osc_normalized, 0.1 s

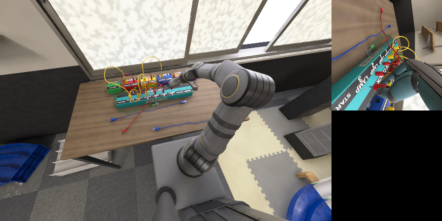R 498 -5 98, 49 2 -87, -2 100 2, 1, tips 13 30 104, 13 50 106, 6 37 53. Base. Camera 7 144 625, 52 -11 -85, -21 -98 0

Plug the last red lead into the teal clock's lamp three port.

[0.015, 0.000, -0.012, 0.000, 0.000, 0.000, 1.00, 0.000, 0.000, 0.000, 0.000, 0.000, 0.000, 0.000, 0.000, 0.000, 0.000, 0.000, 0.000]
